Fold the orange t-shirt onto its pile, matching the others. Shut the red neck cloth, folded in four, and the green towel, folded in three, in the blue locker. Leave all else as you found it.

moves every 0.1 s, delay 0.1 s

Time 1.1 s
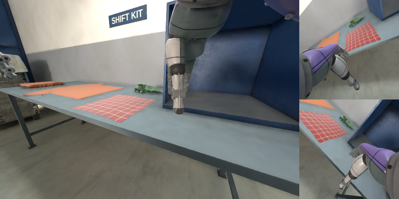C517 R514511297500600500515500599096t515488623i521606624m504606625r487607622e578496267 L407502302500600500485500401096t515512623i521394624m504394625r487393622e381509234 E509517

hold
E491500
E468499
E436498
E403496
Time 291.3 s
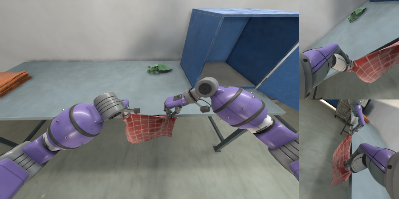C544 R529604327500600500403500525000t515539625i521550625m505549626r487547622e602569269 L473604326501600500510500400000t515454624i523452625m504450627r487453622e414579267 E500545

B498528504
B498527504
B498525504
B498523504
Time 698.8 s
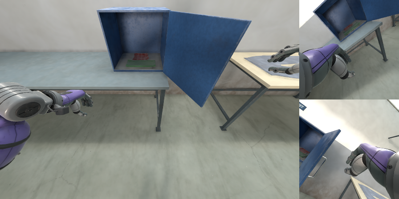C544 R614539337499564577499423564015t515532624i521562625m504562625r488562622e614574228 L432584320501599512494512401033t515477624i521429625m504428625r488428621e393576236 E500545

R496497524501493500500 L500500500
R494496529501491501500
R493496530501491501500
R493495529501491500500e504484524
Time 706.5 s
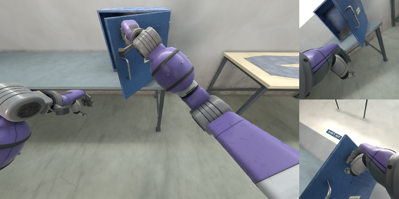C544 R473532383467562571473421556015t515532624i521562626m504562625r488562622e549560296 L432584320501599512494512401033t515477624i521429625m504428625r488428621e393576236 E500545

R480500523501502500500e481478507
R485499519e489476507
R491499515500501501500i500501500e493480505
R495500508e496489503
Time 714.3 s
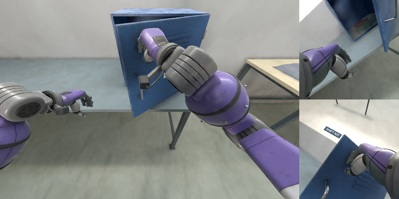C544 R495532342470562573476421557015t515532624i521561625m504562625r488562622e575569286 L432584320501599512494512401033t515477624i521429625m504428625r488428621e392576236 E500545

R484500520500501500500
R485500521500502500500e485494508
R485500521500502500500
R485499521501502500500
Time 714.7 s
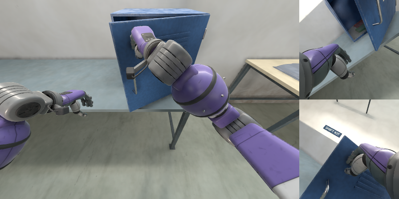C544 R488532351471562573477422558015t515532624i521562625m504562625r488562622e568568290 L432584320501599512494512401033t515477624i521429625m504428625r488428621e393576236 E500545

R485500522501502501500
R486500522500503501500
R487500522500503500500
R487500523500503500500i501501501
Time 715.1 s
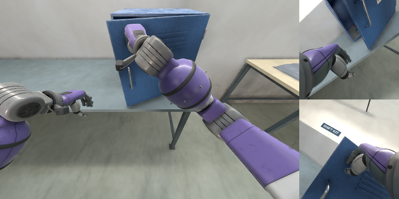C544 R482532360474562574480421558015t515532624i521562625m504562625r488562622e560566292 L432584320501599512494512401033t515477624i521429625m504428625r488428621e393576236 E500545

R488500524500502500500
R489500523501502500500i501500500e487490506
R490500523501502500500
R490500524500502500500
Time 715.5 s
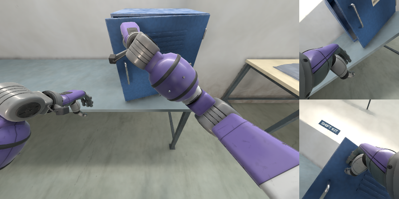C544 R477532371477562575482421559015t515532624i522563626m504561625r488562622e553562295 L432584320501599512494512401033t515477624i521429625m504428625r488428621e393576236 E500545

R491500524500503500500i499499500m500501501
R491500525
R492500524500502500500
R493500524500502500500
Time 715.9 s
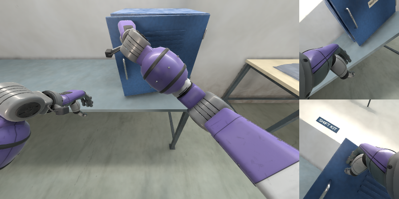C544 R473532382479562576483421560015t515532624i521562626m504562625r488562622e546558297 L432584320501599512494512401033t515477624i521429625m504428625r488428621e393576236 E500545

R493500524500502500500e489482505
R494500525m500502501e492477506
R496500521501501501500e493480505
R497500515501501501500m500502500e494486503
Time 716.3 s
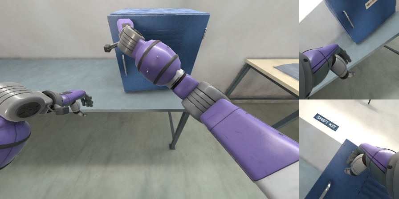C544 R470532392481562576485421560015t515532624i521562626m504562626r488562622e540550299 L432584320501599512494512401033t515477624i521429625m504428625r488428621e393576236 E500545

R499500508500501500500
hold
hold
hold
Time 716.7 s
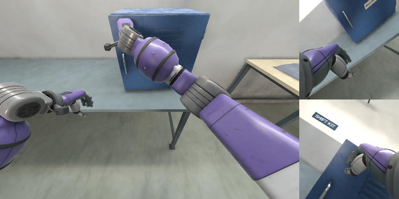C544 R469532395482562577486421560016t515532624i521562626m504563625r488562622e538546299 L432584320501599512494512401033t515477624i521429625m504428625r488428621e393576236 E500545

R500500500m500499500
R499500502
R499500504e500494501
R500500504e502492502
R500500505e502492501
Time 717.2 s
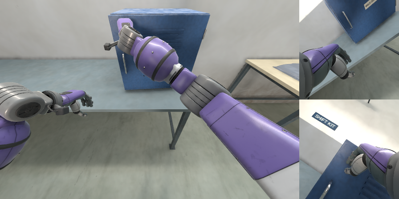C544 R469532396482562577486421560015t515532624i521562626m504561625r488562622e538545300 L432584320501599512494512401033t515477624i521429625m504428625r488428621e393576236 E500545

R500500505e500493501
R499500505e500492501
R499500504m500502501e500493501
R500500505e499493501
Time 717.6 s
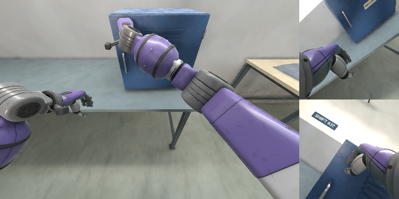C544 R469532398482562577486421560015t515532624i521562626m504561625r488562622e538542300 L432584320501599512494512401033t515477624i521429625m504428625r488428621e393576236 E500545

R500500505e499493501
R499500505e499492500
R499501504e499493500
R499500504e498494500
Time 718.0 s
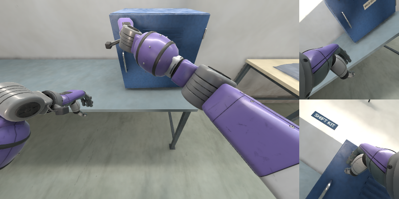C544 R469532400482562577486421560016t515532624i521562626m504563626r488562622e538539301 L432584320501599512494512401033t515477624i521429625m504428625r488428621e392576236 E500545

R500500504m500499500e498494500
R500500505e498493500
R500500505e498493500
R500500505e497494500
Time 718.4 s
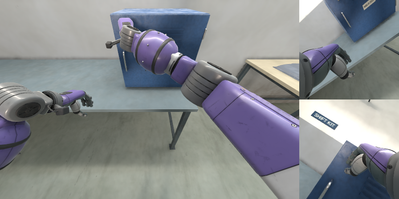C544 R469532402482562577486421560015t515532624i521562626m504562626r488562622e537536301 L432584320501599512494512401033t515477624i521429625m504428625r488428621e393576236 E500545

R499499504e497494499
R499500504e497493499
R499500504e495494500
R500500504e497495499
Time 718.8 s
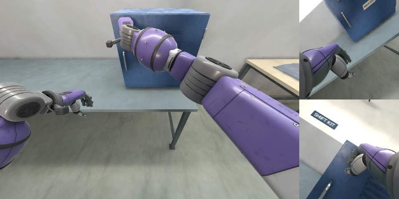C544 R468532404482562577486421560015t515532624i521562626m504561626r488562622e535533301 L432584320501599512494512401033t515477624i521429625m504428625r488428621e393576236 E500545

R500501505m500502500e496495499
R500501507r500501500e494494498
R500501501e501501499
R501502500m499507502r499504501
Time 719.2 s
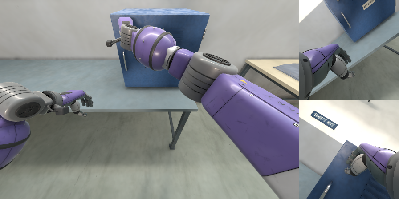C544 R468532405482561577486421560013t515532624i521562626m504558624r488560621e534531301 L432584321501599513494513401033t515477624i521429625m504428625r488428621e392576237 E500545

R501502501
Rm499506502
Rr500502501
hold
R502501501
R505501496m500506502e512499502
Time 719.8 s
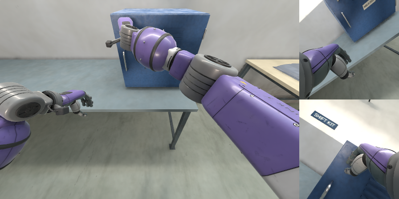C544 R468532404482561577486421560015t515532624i521562626m504561625r487562622e534532301 L432584320501599512494512401033t515477624i521429625m504428625r488428621e393576236 E500545

R509501490499501500500m500505501e521497504
R511501482497501500500m501500500r500499500e528499503
R513502475496501499500m500497499e531501503
R514502473497501499500m500496499e531502501
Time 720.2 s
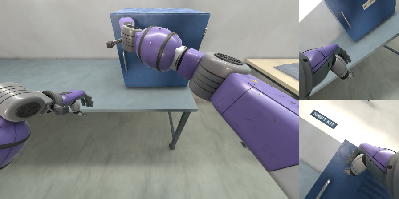C544 R471532399483563576487422561017t515532624i521562626m504566626r487564622e542531302 L432584320501599512494512401033t515477624i521429625m504428625r488428621e392576236 E500545

R514503473497502499500e527502500
R512502478497501499500
R509502485497501499500
R505500492
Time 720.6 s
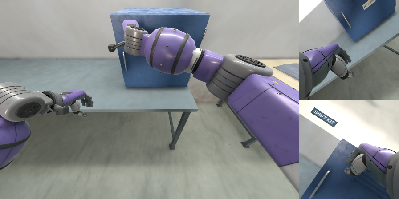C544 R477533388485566574487425564016t515532625i521562626m504562625r487563622e554532302 L432584320501599512494512401033t515477624i521429625m504428625r488428621e392576236 E500545

hold
hold
R506504495498500500500t500498500i500502500m500502500r500502500 Lt500504500i500496500m500497500r500496500
R515508489496501500500t500492500i500508500m500508500r500508500 L501499500t500510500i500491500m500491500r500491500
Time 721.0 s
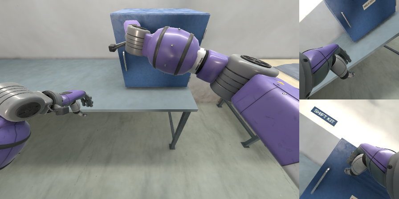C544 R478534386486567573487426566015t515532624i521562626m504562625r487563622e556532302 L432584320501599512494512401033t515477624i521429625m504428625r488428621e393576236 E500545

R524512483494501499500t500487500i500513500m500513500r500513500 L502499499t500515500i500486500m500486500r500486500
R530516478493501499500t500483500i500517500m500516500r500514500e533503494 L502499499t500518500i500483500m500483500r500483500
R532518476492502499500t500482500i500518500m500517500r500513500 L502499499t500518500i500482500m500482500r500483500
R532518476491502499500t500481500i500518500m500518500r500516500 Lt500518500i500485501m500482500r500482500
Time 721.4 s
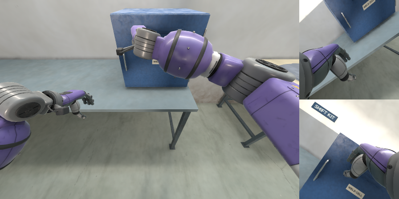C544 R488539379487572568487431571039t515520625i521574626m504574625r487575622e567534300 L433584320501599512494512401061t515491624i521415625m504415625r488414621e393576236 E500545

R532518476491502498500t500481500i500518500m500518500r500519500 L501499500t500516499i500486499m500484500r500485500
R532518476491502498500t501482499i500516499m500518500r500520499 L502498499i500491498r500490500
R533518476491501499500t501485498i500511499m500515500r500517499e532501486
R533518476491501499500i500508498e531498485 L502499499m500499500
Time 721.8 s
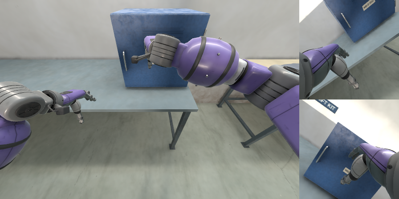C544 R502547368491581559489441580086t515496625i521597626m504597626r487596622e580537296 L433583320501599512495512401096t515511623i521397625m504395625r488394622e393576237 E500545

R533518476491502499500t500496499 L502499500
R533518475490502499500i500503499 L502499500
R533518476490502499500 L502499499
R533518476491502498500 L502499499
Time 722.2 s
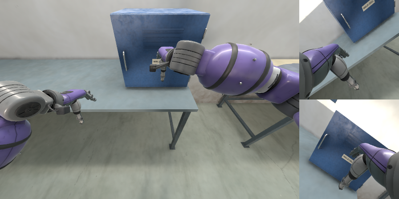C544 R516555357493587548490452587096t515487623i521605624m504606626r487606622e594537289 L434583320501599512494512401096t515512623i521398625m504393625r487393622e393576238 E500545

R533518476491502498500 L501499500500499500500
R533518476491502499500e526498476 L501498500
R533518476491502499500e526496474 L502498499
R531517477491501499500 L502499499
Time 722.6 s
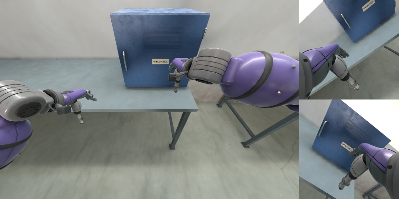C544 R531563346496593536491463593096t515488623i521606624m504606626r487606622e606538279 L435582319501599512495512401096t515513623i521398625m504393625r487393622e393576238 E500545

R526515481493501499500
R519511487495501499500 L501500500
R509505493
hold
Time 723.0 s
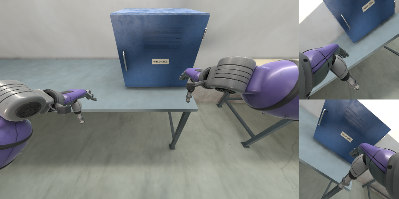C544 R542569338498596527493473596096t515488623i521606624m504606626r487606622e614537269 L435582319501599512495512401096t515513623i521398625m504393625r487393622e393576239 E500545

R500500500499500500500 L500500500
hold
hold
hold
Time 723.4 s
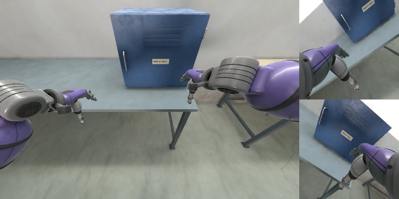C544 R543569337498597526492474596096t515488623i521606624m504606626r487606622e614537268 L435582319501599512495512401096t515513623i521398625m504393625r487393622e393576239 E500545

hold
hold
hold
hold
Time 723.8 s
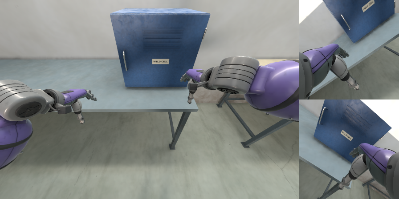C544 R543569337498597526493474596096t515488623i521606624m504606626r487606622e614537268 L435582319501599512495512401096t515513623i521398625m504393625r487393622e393576239 E500545

hold
hold
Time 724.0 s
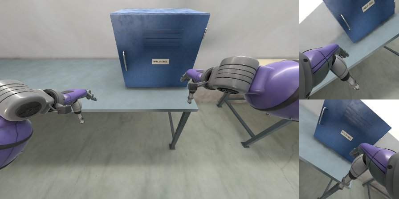C544 R543569337498597526493474596096t515488623i521606624m504606626r487606622e614537268 L435582319501599512495512401096t515513623i521398625m504393625r487393622e393576239 E500545

hold
hold
hold
hold
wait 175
done
